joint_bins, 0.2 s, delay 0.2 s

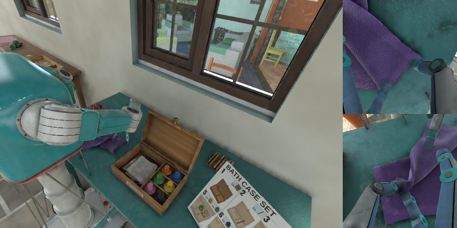R joints 59 7 -73 43 99 -101 14, 340 -59 53, -73 1 -68, 58 53 -61, 0, tips 0 -7 122, 75 0 122, 0 6 122, -85 0 117. L joints 56 21 -96 121 -132 86 -12, 197 61 47, 2 1 -100, -61 -79 -2, 41, tips 0 27 123, 96 0 108, 0 -27 123, -96 0 108. Torso joints 554. Base. Camera -80 -699 811, 67 42 -61, 59 -80 10

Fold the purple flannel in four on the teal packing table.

128 128 128 128 128 128 128 0 128 128 128 128 128 128 128 128 128 128 128 128 127 127 127 125 127 126 127 83 128 128 128 128 128 128 128 128 128 128 128 128 128 128 128 128
